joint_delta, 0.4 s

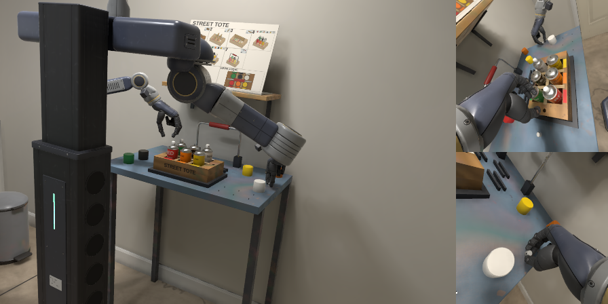R joints 72 64 -95 76 87 -44 -34, 536 -344 20, 4 3 -100, 86 51 5, 8, tips 15 34 125, 24 58 126, 6 57 126, -10 40 65, -22 39 60. L joints 54 64 -83 114 70 -67 -2, 426 81 155, 3 -4 -100, -54 84 -5, 26, tips 15 -27 124, 24 -67 125, 6 -67 125, -10 -42 63, -21 -39 57. Torso joints 599. Base. Camera -727 -706 460, 88 39 -25, 43 -90 11

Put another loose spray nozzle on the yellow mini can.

R521549482629426496670492t501514495i498493498m499492497r500500495l501501496 L614422419487349544575501t501500500i500500500m500500500r500500501l500500502 T499 B500500500
